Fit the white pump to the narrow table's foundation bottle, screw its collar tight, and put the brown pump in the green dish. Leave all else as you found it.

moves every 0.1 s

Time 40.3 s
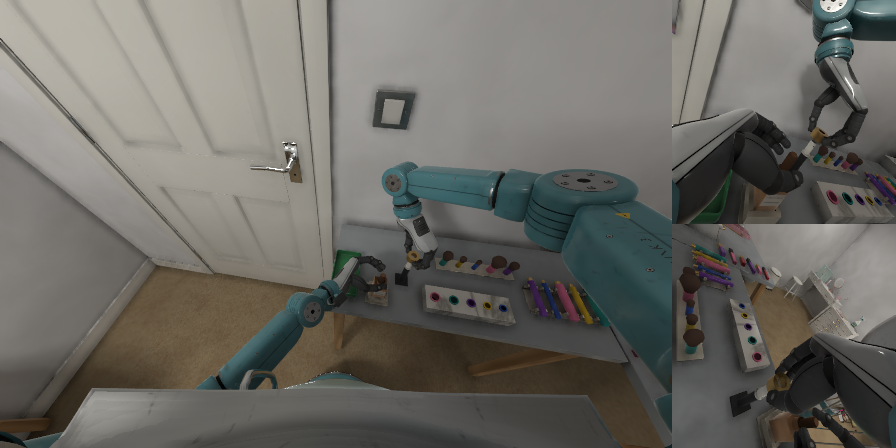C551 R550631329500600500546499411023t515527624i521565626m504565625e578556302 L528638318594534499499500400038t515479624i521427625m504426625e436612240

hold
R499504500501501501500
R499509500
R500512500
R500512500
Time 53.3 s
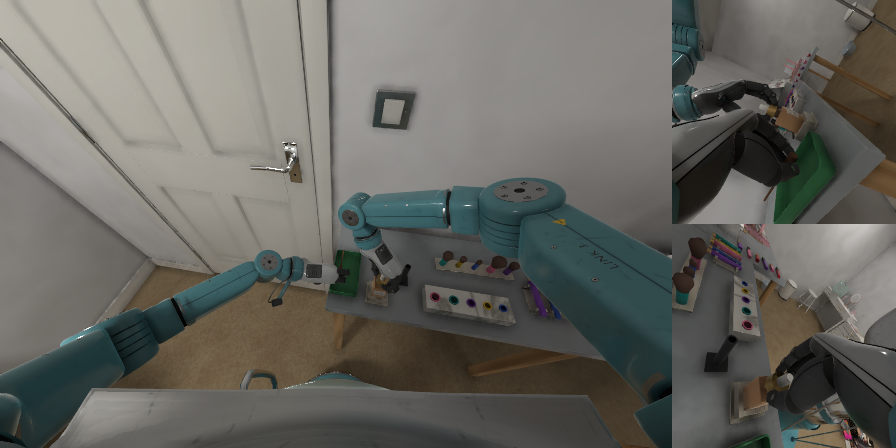C551 R529641317501600500563499423024t515527624i521567625m504566625e563561304 L500655324544584531410541517010t515468624i521443625m504443625e410598269

R500500500500502500500
R500500500500512500500t501512497e504499500
R500500500500524500500
R500501500501538500500
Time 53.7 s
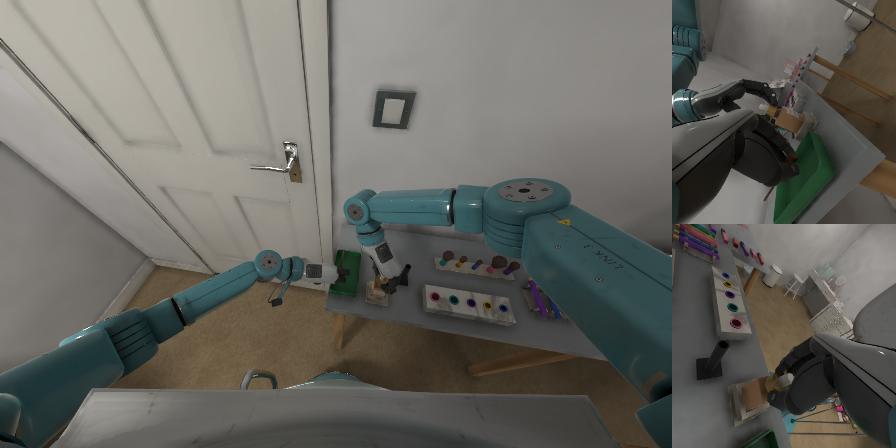C551 R529641317501600500543499410024t514527624i522567625m504566625e565561304 L500654324544584531410541517010t515468624i521443625m504443625e410598269

R500501500500549501500e526506494 L500500500501500500500
R501500500500554501500
R501501500500554500500
R500501500500554500500e543503485
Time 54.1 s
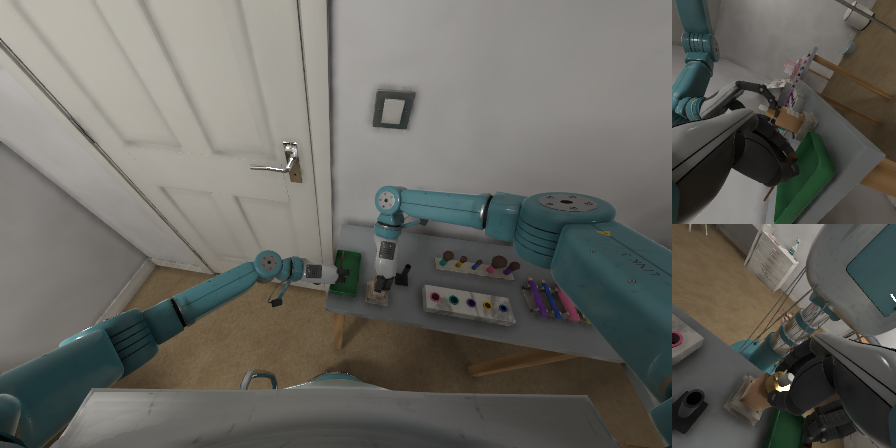C551 R529641317501600500468500405024t514527624i522566625m504565625e578564300 L500654324544584532410540517010t515468624i521443625m504443625e410598269

R500501500500554501500
R500501500501554501500
R501501499501554501500e545497476
R500500499500553501500t504512497
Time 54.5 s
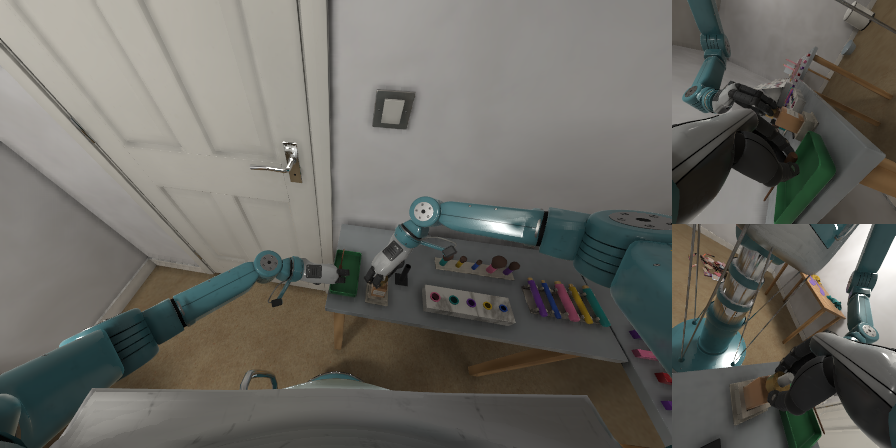C551 R529641318500600500410500456024t514527624i522566625m504565625e596563291 L499654324544584532410540517010t515468624i521443625m504443625e410598269

R500501500500551500500 Lt500490497
R500501500501545500500
R500500499501538501500
R500500498500534501500e515503484
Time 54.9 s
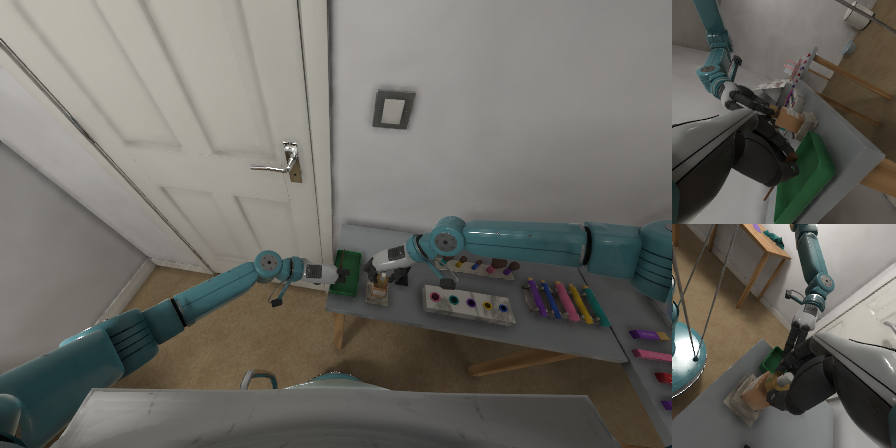C551 R529641318500600500402500517024t515527624i522566625m504565625e607560284 L500654324544584532410541517010t515468624i521443625m504443625e410598269

R499501498500534501500e513522475
R499501498500537500500e509537467
R500501499500539500500e503542465
R500501500501545499500i498492497
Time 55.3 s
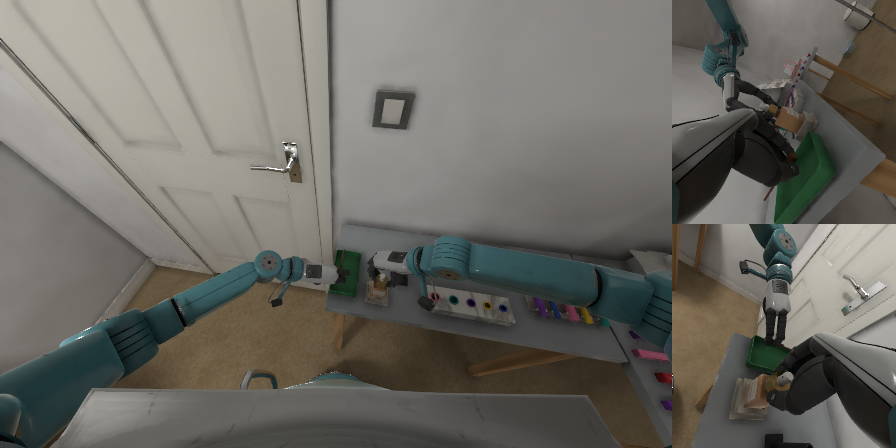C551 R529641317499600499425500566024t515527624i522566625m504565625e611572273 L500654324544584532410540517010t515468624i521443625m504443625e410598269

R500501501501551499500
R500501501501555500500
R500500500501554500500
R500500499501546499500e465532496
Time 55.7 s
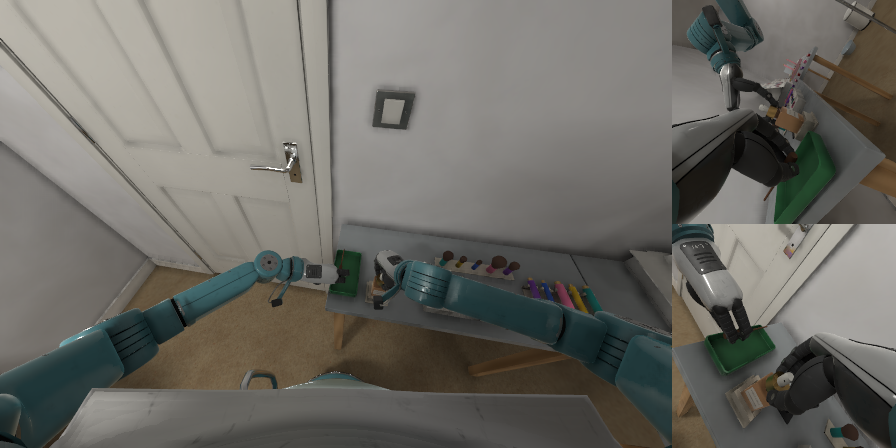C551 R529641317499600500490500600024t516527624i520567625m504565625e602589264 L500654324544584532410540517010t515468624i521443625m504443625e410598269

R500500499500536499500
R500500500500521499500
hold
hold
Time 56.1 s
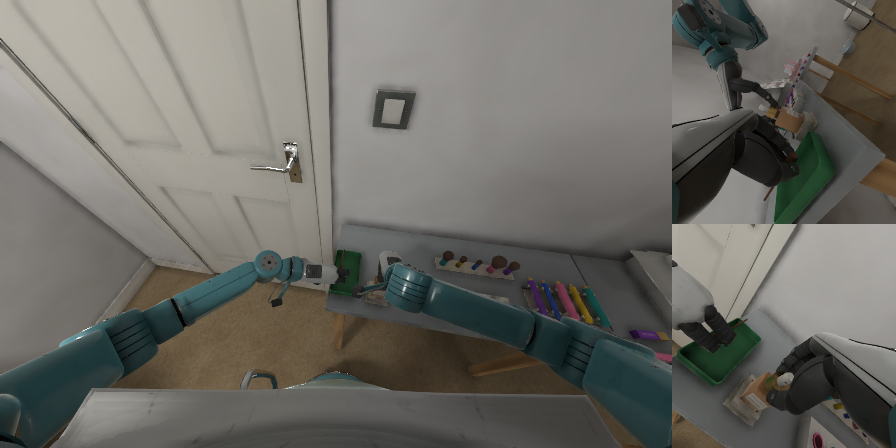C551 R529641318500600500516500599024t516527624i520567625m504565625e594595264 L500654324544584532410540517010t515468624i521443625m504443625e410598269

Rt501513497i500491498
Rt501510498i500493499
Rt500504500i500497500m500499500
R500500499500499500500t500499500i499500500m500501500
R500500499500498500500t500499500i499501500m500501500
R500500500500496500500t500498500i500502500m500502500
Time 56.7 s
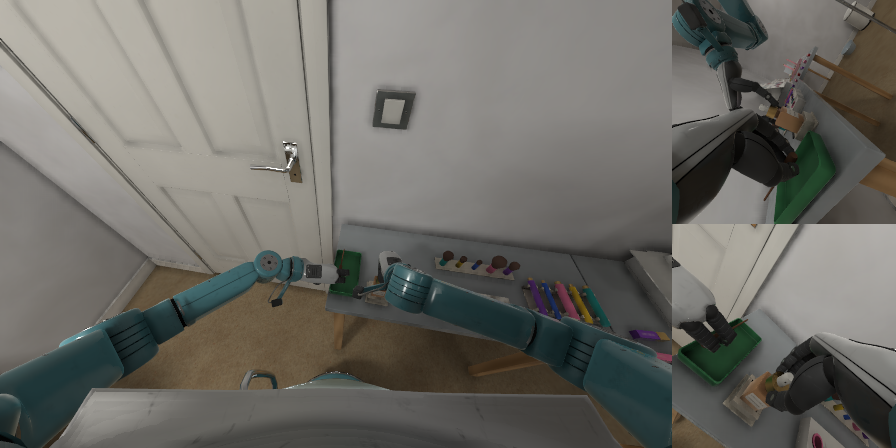C551 R529641317500600500515500599027t515526625i521568625m504566625e594595264 L500654324544584532410540517010t515468624i521443625m504443625e410598269

R500500500500487500500t500498500i500502500m500503500
R500500500500476500500t500497500i500503500m500504500
R500500500500463500500e530474504
R500500500499453500500m500503500
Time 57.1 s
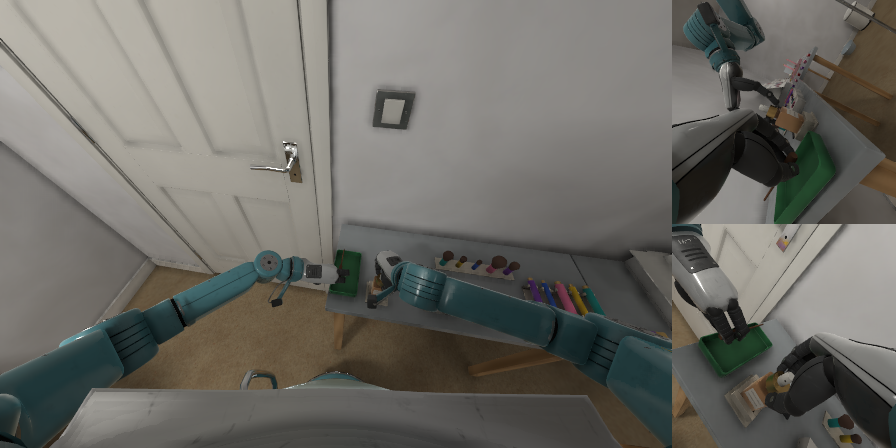C551 R529641317500600501482500598033t515523624i520571626m504570625e602589265 L500654324544584532410540517010t515468624i521443625m504443625e410598269

R500500500499447500500
R500500500499447501500t500499500
R500499500500452501500i501500500e512462523
R501499501500459501500
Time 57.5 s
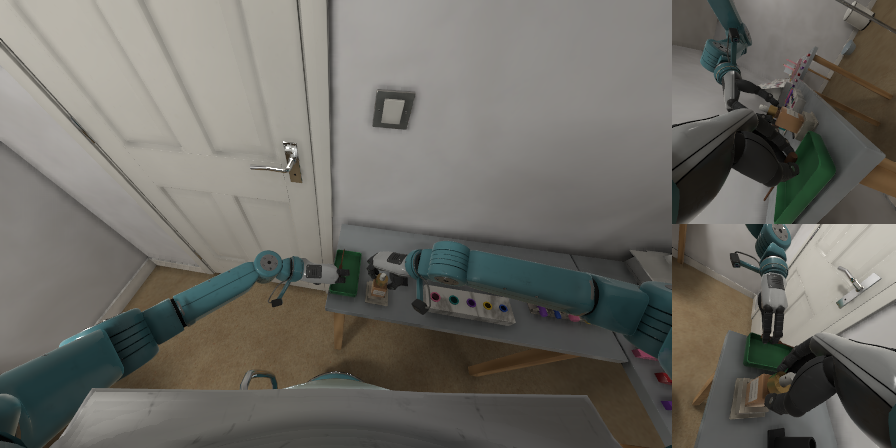C551 R529641317501600500420501560035t515522624i521572626m504572625e610574272 L499654324544584532410540517010t515468624i521443625m504443625e410598269

R501500501499462501500e498468527
R501500502499463501500i500501500
R500499502500463500500
R499499501499462500500
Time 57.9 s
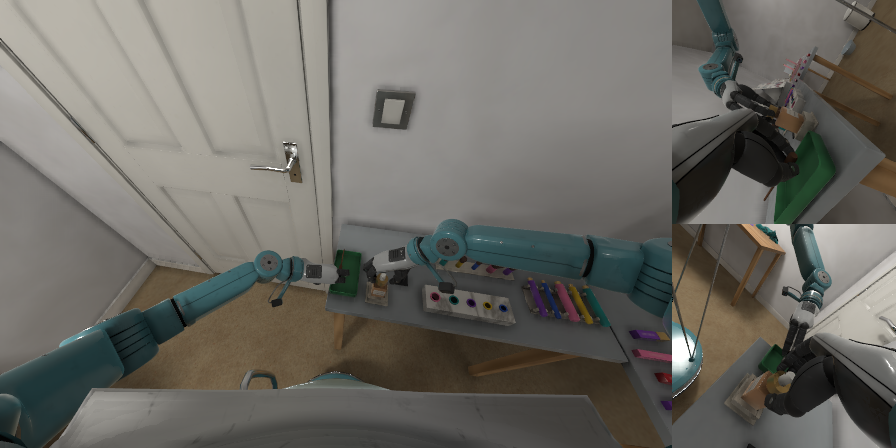C551 R529641317500600500401500510036t515522624i521572626m504572625e608564281 L500655324544584532410540517010t515468624i521443625m504443625e410598269

R499499500499455500500
R499500500500449501500
R499500500500446501500
R499500500500446500500e456501527
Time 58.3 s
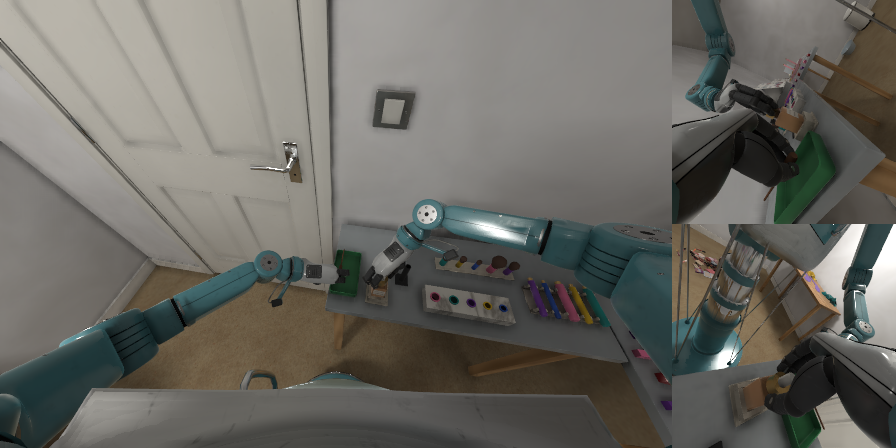C551 R529641317499600500417499444036t515522624i521573626m504572625e596567290 L499654324544584532410540517010t515468624i521443625m504443625e410598269

R499500500500446499500
R500500500500446499500
R501500500500446499500
R500500500501446499500e458490517
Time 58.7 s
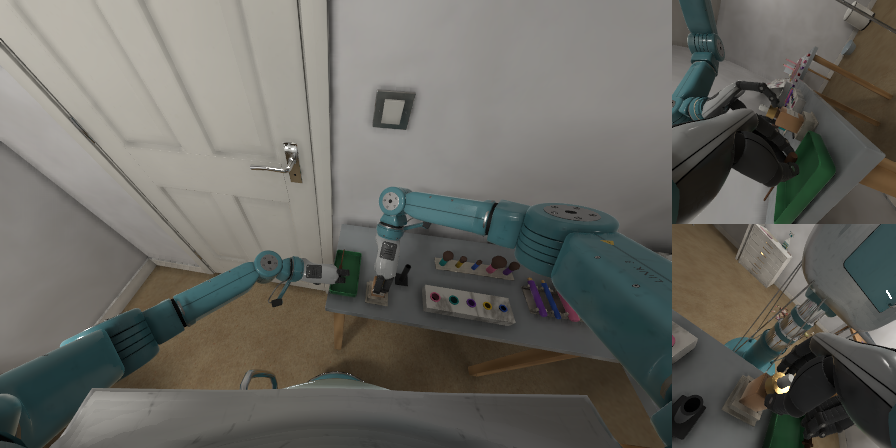C551 R529641317498600499471499404036t515522624i521573626m504572625e578567299 L500655324544584532410540517010t515468624i521443625m504443625e410598269

R500500500501445498500
R501500501501448498500
R500500501500457499500e479492505
R500500500500468499500
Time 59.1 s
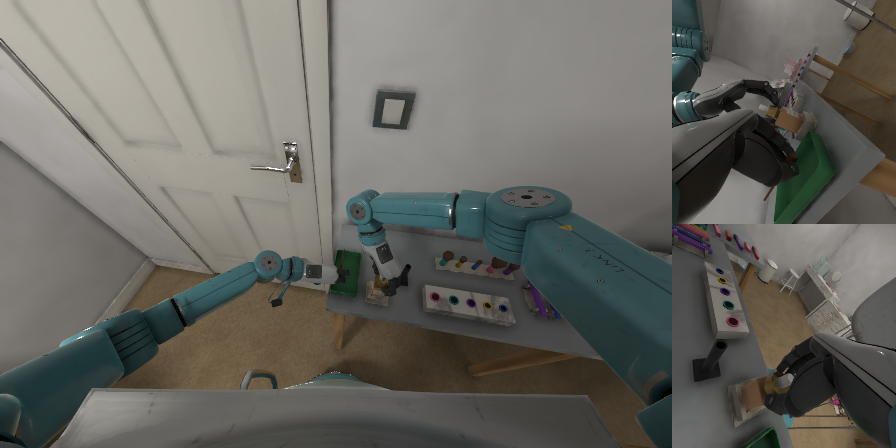C551 R529641317500600499551499414036t515522624i521573626m504572625e565563303 L500655324544584532410540517010t515468624i521443625m504443625e410598269

R500500500501482499500
hold
hold
Rt500501500i500499500
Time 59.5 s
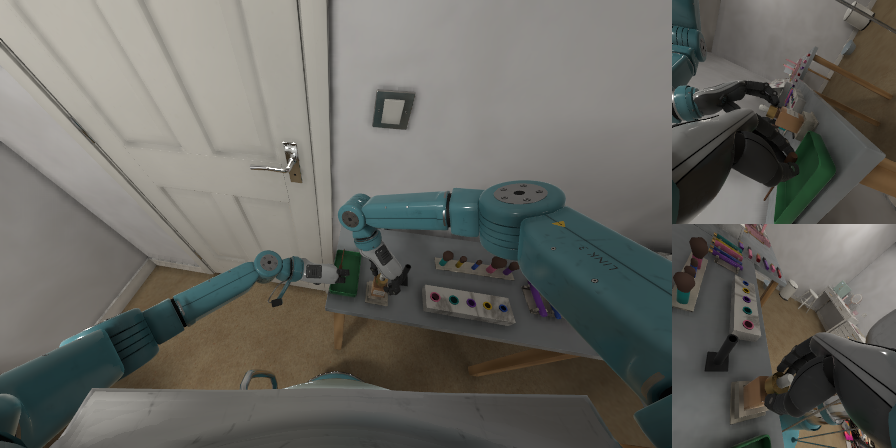C551 R529641317501600500564500423036t515522624i521573626m504572625e563562303 L499655324544584532410540517010t515468624i521443625m504443625e410598269

Rt500505500i500494500m500495500
hold
Rt500505500i500494500m500495500
Rt500499500i500494500m500495500
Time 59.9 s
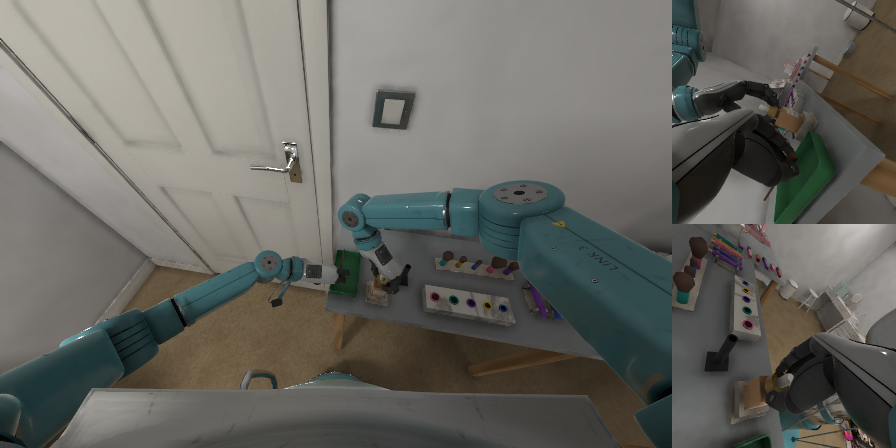C551 R529641317501600500563500423027t515525625i521567626m504566625e563562303 L500655324544584532410540517010t515468624i521443625m504443625e410598269

Ri500499500m500495500
Rm500495500
Rm500495500
Rt500504499i500495499m500499499
Rt500509498i500492498m500499499
Rt501513497i500491497m500498498
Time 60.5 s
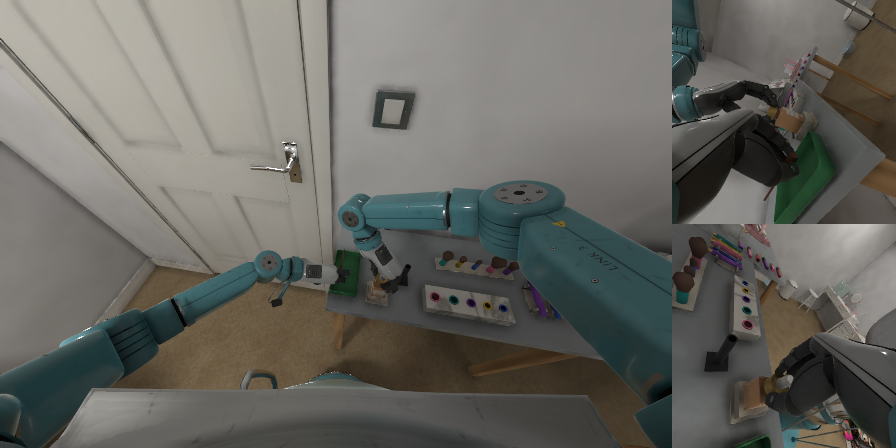C551 R529641317501600500563500423025t515524624i521565626m504563625e563562303 L500655324544584532410540517010t515468624i521443625m504443625e410598269

R500500500500508500500t501511498i499493498
R500500500500519500500
R500500500500533501500t501510498
R500500500500545501500e522505495
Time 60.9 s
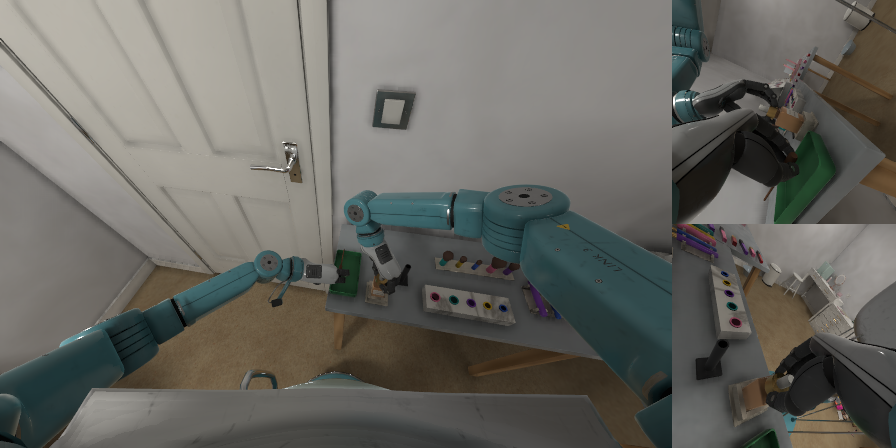C551 R529641317500600500541500409024t515525624i521565625m504563625e566563302 L500655324544584532410540517010t515468624i521443625m504443625e410598269

R501500500500552500500
R501500500500554500500
R500500500500554501500t502512498i500492498m501496499e541504487
R500500500500554501500t502513497i500491498
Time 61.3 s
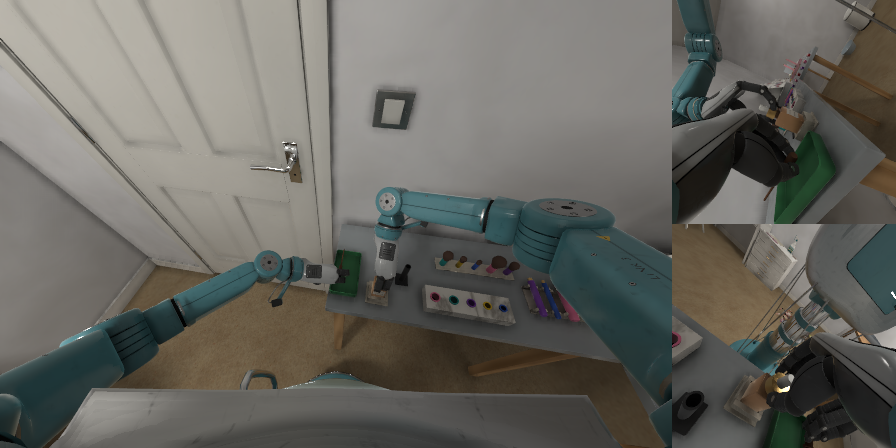C551 R529641317500600500466500406024t514525624i521565625m504563625e580565298 L500655324544584532410540517010t515468624i521443625m504443625e410598269

R501500500500554500500
R501501500500554500500t503513497i499490497m500495498e545499476
R501501500501554501500
R501501500501554501500
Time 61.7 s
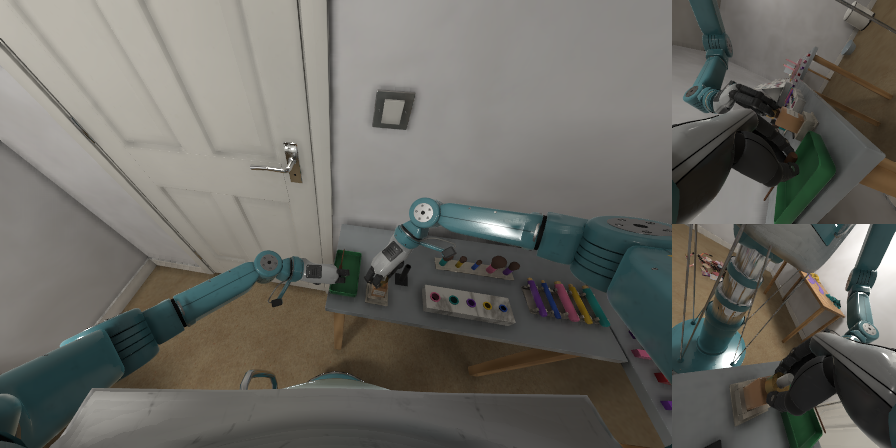C551 R529642318501600500409500458023t515525624i521564626m504563625e599565289 L500655324544584532410541517010t515468624i521443625m504443625e410598269

R501501500500550500500e531491480
R501501500500544500500
R500501499501539501500e517505480
R499501498501537501500e514524470
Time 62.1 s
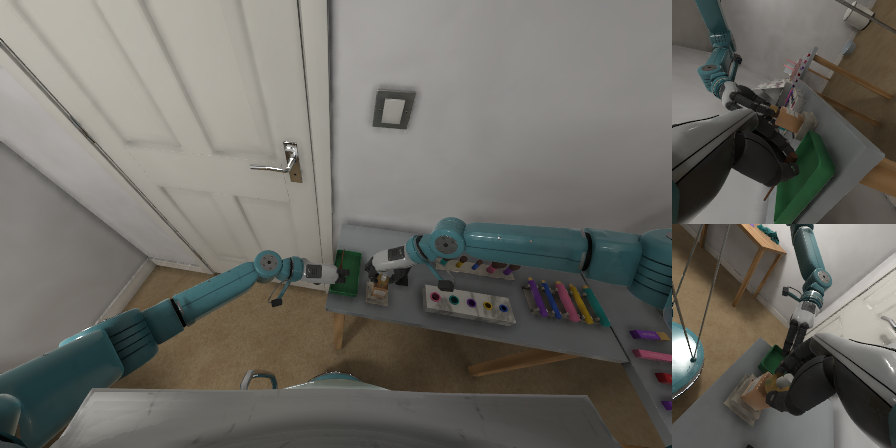C551 R529641318500600499403500523023t515525624i521564625m504562625e609563281 L500654324544584532410540517010t515468624i521443625m504443625e410598269

R499501498501538500500e508538464 Lt501489496i500505498m501503499
R500501499501541499500e501541464
R501501500501546499500
R501501500501551500500
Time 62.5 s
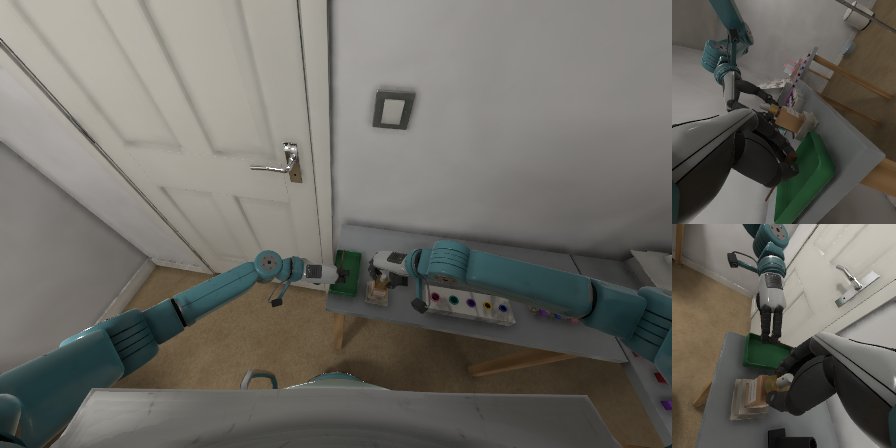C551 R529642317500600499432501574023t515525624i521564625m504562625e609579268 L500655324544584532410540517009t515467624i521443625m504442626e410598269

R501501500501554500500
R500500500501554499500
R500500499501546499500
R499500499501534499500
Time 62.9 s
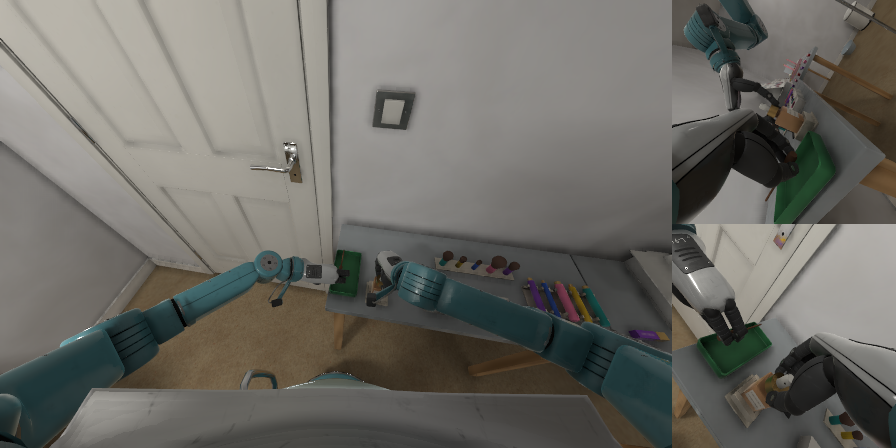C551 R529642318499600500499500600023t515525624i521564625m504562625e597595261 L500655324544584532410540517009t515467623i521443625m504442626e410598269

R500500499500519499500
R499500499500507499500
Rt502511497i499492498m500497499
Rt501509498i499493498m500498499
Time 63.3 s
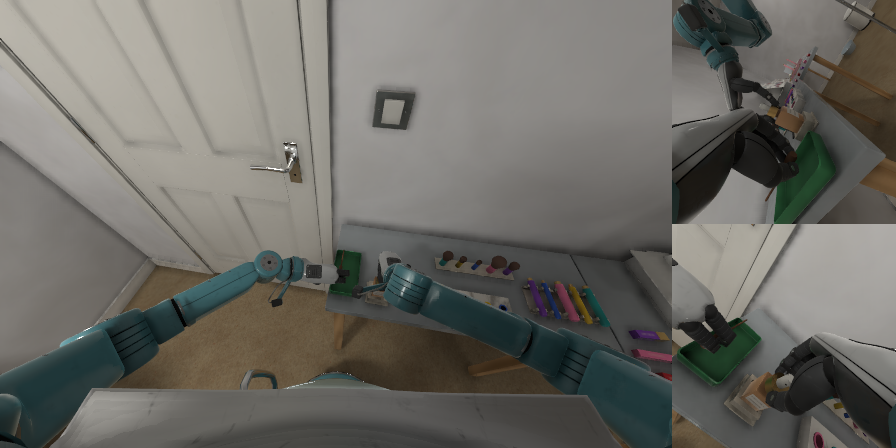C551 R529642317500600500516500599023t515525624i521564625m504562625e592598261 L500655324544584532410540517009t515467623i521443625m504442626e410598269

R500500500t501507499i500495499m500498500
R500500500500499500500t500503500i500498500m500499500e502498503
R500500500500498500500t500499500i500501500m500501500
R500500500500498500500 Lt501491497
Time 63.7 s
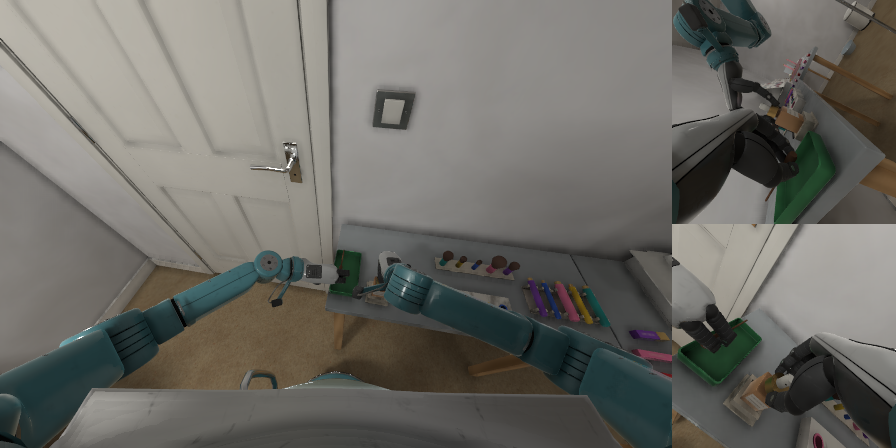C551 R529642318500600501515499599025t515524625i521565626m504563625e592597261 L500655324544584532410540517009t515467623i521443625m504442626e410598269

R500500500500496500500t500498500i500502500m500502500
R500500500500487500500t500498500i500502500m500503500
R499500500500475500500t500495500i500506500m500507500
R500500500500462500500t500498500m500507500
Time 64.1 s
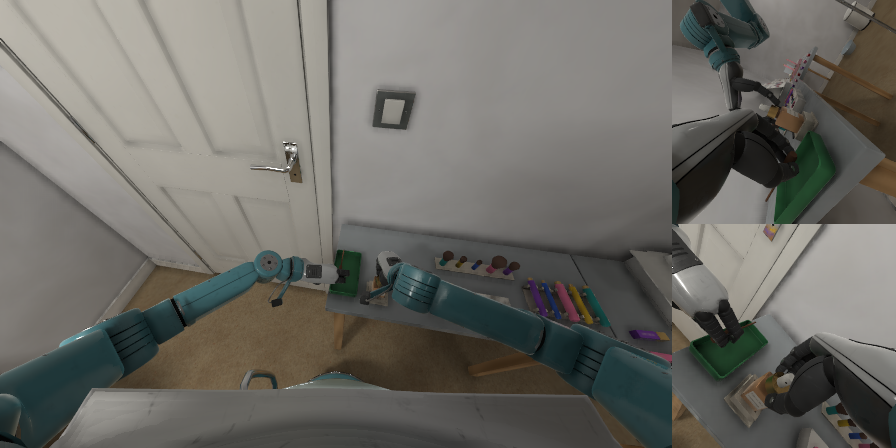C551 R529642318500600501496499600032t515521625i521569626m504567625e597594262 L500654324544584532410540517010t515467623i521443625m504442626e410598269

R500500500499452500500e535465510
R500500500499447500500t500501500
R501500500499447501500
R501500500500451501500
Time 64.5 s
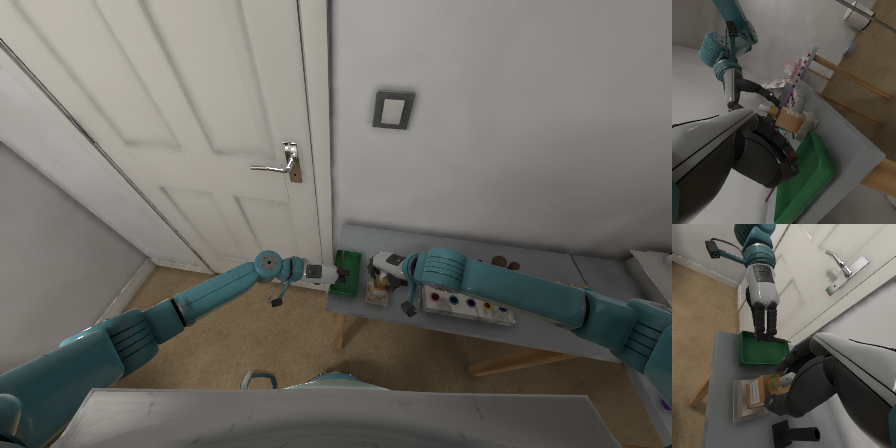C551 R529642317501600500430501571037t515521625i521573626m504572625e609580267 L500655324544584532410540517010t515467623i521443625m504442626e410598269

R501499501500457501500e505464529
R500499502499460501500
R501499503499461500500
R500499501500460500500
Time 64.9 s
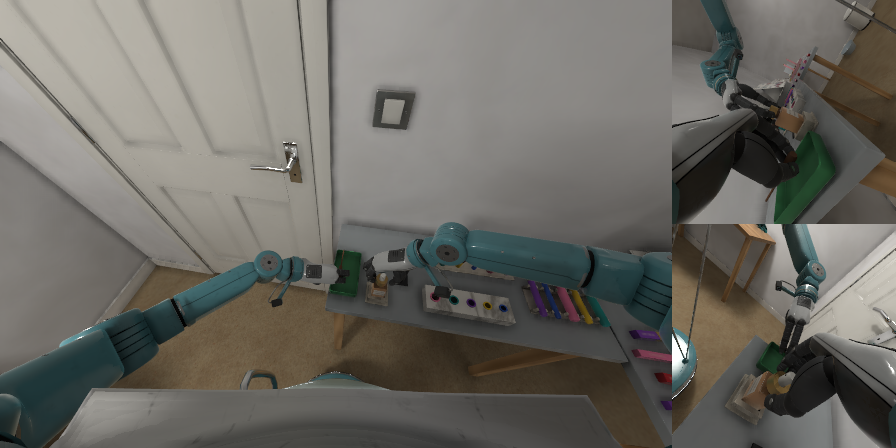C551 R529642317501600500402501519037t515521625i521573626m504572625e609568279 L500655324544584532410540517010t515467623i521443625m504442626e410598269

R500500500500456500500
R499499500499451501500
R499499500499447501500
R499500500500446500500
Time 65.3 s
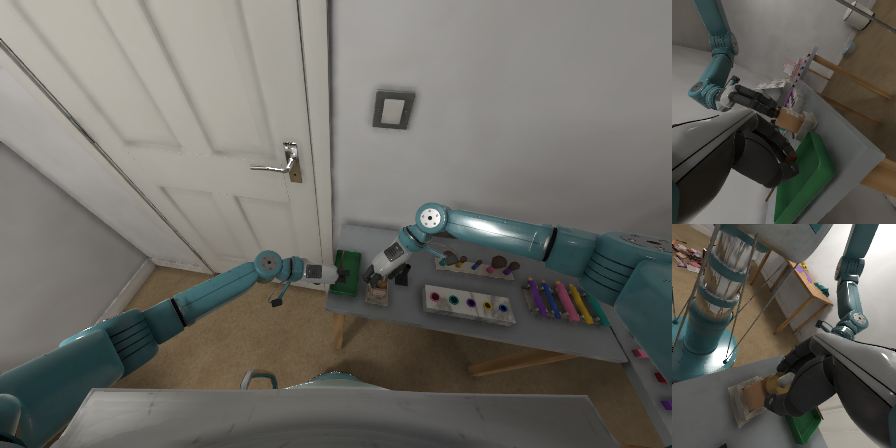C551 R529642317499600500412499453037t515521625i521573626m504572625e598569287 L500655324544584532410540517010t515467623i521443625m504442626e410598269

R499500500500445499500
R499500500500445499500e453495526
R500500500500446499500 Lt502491498m500505498
R500500500500446499500e456491518
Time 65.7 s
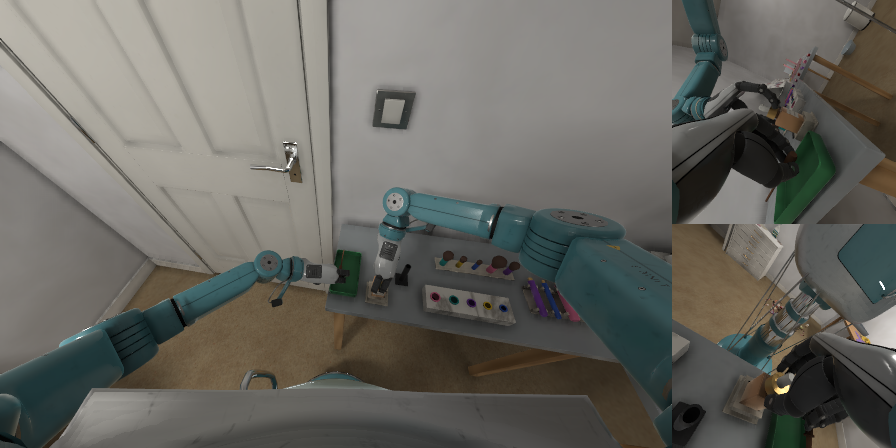C551 R529642317499600500471500404037t515521625i521573626m504572625e580568297 L500654324544584532410540517010t515467623i521443625m504442626e410598269

R500500500500446499500
R500500501501446498500e466490511
R501500500501452498500
R501500500500461499500
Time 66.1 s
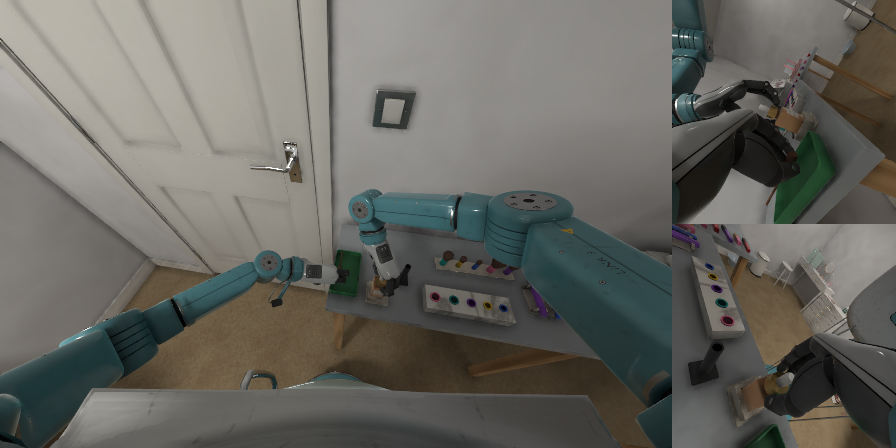C551 R529641317500600500545500411037t515521625i521573626m504572625e566564302 L500654324544584532410540517009t516467624i521443625m504443626e410598269

R500500500500475499500
hold
hold
Rt500502500i500498500 Lt499490497m500503498
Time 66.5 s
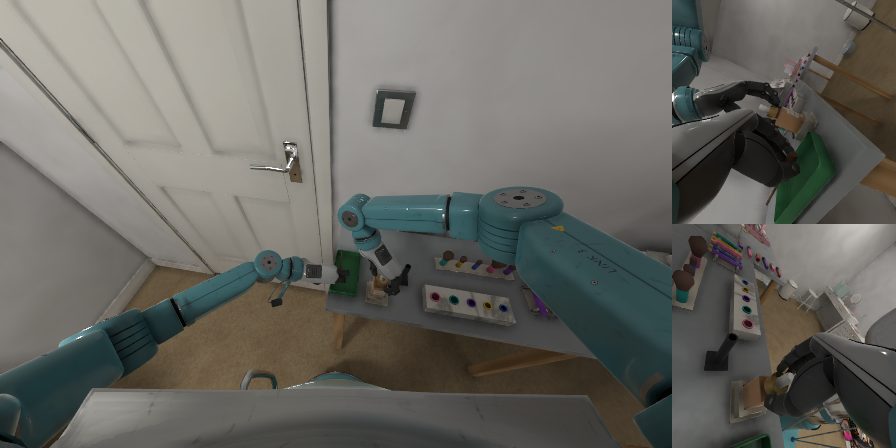C551 R529641317501600500563499423037t515521625i521573626m504572625e564564303 L500654324544584532410540517009t516467624i521443625m504443626e410598269

Rt500506500i500493500m501495500
hold
Rt500505500i500493500m500495500
Rt500500499i500498500m500495500
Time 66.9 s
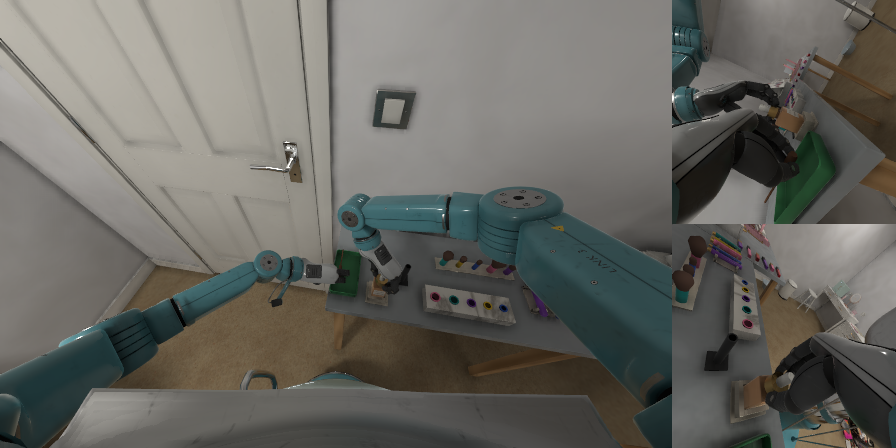C551 R529641317501600500563499422027t515525625i521567626m504567625e564564303 L500654324544584532410540517010t515467624i521443625m504443625e410598269

Ri500498499m500495500
Rm500495500
Rt500502500i500496499m500500499
Rt500508499i500493499m500500499
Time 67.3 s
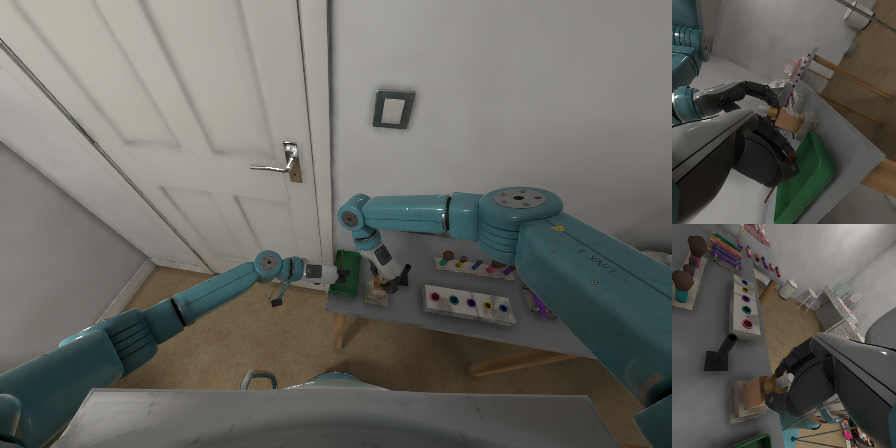C551 R529641317501600500563499422026t515523624i521565625m504563625e564564303 L500654324544584532410540517010t515467624i521443625m504443625e410598269

Rt501513498i499491498m500499499
Rt501515497i499490497m500497499
R500500501500507501500t501512497i499491497
R500500500500519501500t501509498i500492498
